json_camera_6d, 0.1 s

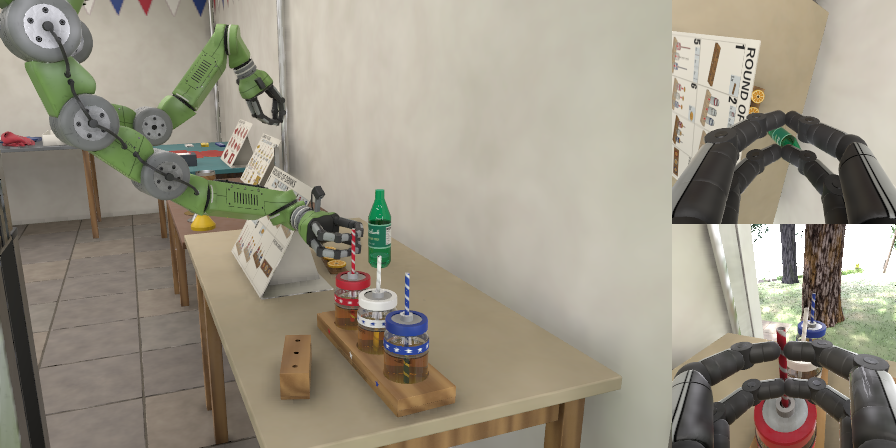R 35 45 1185, 63 33 -70, -77 17 -62, 2, tips 18 -10 130, 18 8 130, -18 6 130, -18 -6 129. L -173 -300 1664, 45 75 49, 71 -63 31, 0, tips 18 7 146, 18 -6 146, -18 -9 146, -18 4 146. Base. Camera 543, -1 -97 -25
{"right": {"position": [0.035, 0.045, 1.185], "rotation": [0.084, -0.927, -0.367, -0.769, 0.173, -0.615], "gripper": 0.002, "thumb": [0.018, -0.010, 0.130], "index": [0.018, 0.008, 0.130], "middle": [-0.018, 0.006, 0.130], "ring": [-0.018, -0.006, 0.129]}, "left": {"position": [-0.173, -0.300, 1.664], "rotation": [-0.544, -0.207, 0.813, 0.708, -0.633, 0.312], "gripper": 0.000, "thumb": [0.018, 0.007, 0.146], "index": [0.018, -0.006, 0.146], "middle": [-0.018, -0.009, 0.146], "ring": [-0.018, 0.004, 0.146]}, "base": [0.000, 0.000, 0.000]}

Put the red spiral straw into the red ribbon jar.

{"right": {"position": [0.034, 0.050, 1.185], "rotation": [0.086, -0.926, -0.367, -0.768, 0.173, -0.616], "gripper": 0.000, "thumb": [0.018, -0.006, 0.128], "index": [0.018, 0.002, 0.127], "middle": [-0.018, 0.002, 0.128], "ring": [-0.018, -0.003, 0.128]}, "left": {"position": [-0.173, -0.300, 1.664], "rotation": [-0.544, -0.208, 0.813, 0.708, -0.633, 0.312], "gripper": 0.000, "thumb": [0.018, 0.005, 0.145], "index": [0.018, -0.003, 0.144], "middle": [-0.018, -0.005, 0.145], "ring": [-0.018, 0.002, 0.144]}, "base": [0.000, 0.000, 0.000]}
